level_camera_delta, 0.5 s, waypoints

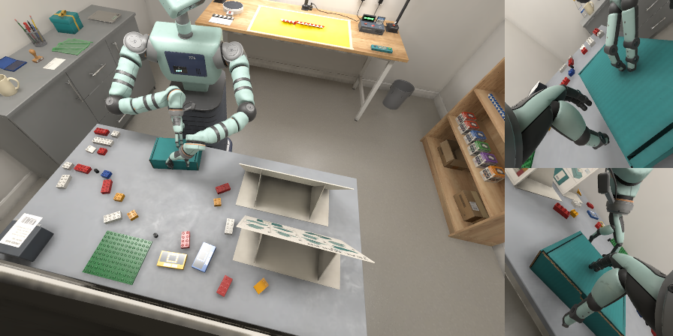R -287 860 759, 0 100 -2, 4 -2 -100, 81, tips 13 -11 103, 18 89 104, 3 95 104. L -273 875 610, 0 100 0, 100 0 2, 56, tips 13 -5 104, 18 -74 105, 3 -74 105. Base. Camera 1741, 6 82 57, 100 -7 0

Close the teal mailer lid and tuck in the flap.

R499507508501500500493t500500500i500501500m500490502 L500500500500501500501t500500500i501499500m500500500 B499500500
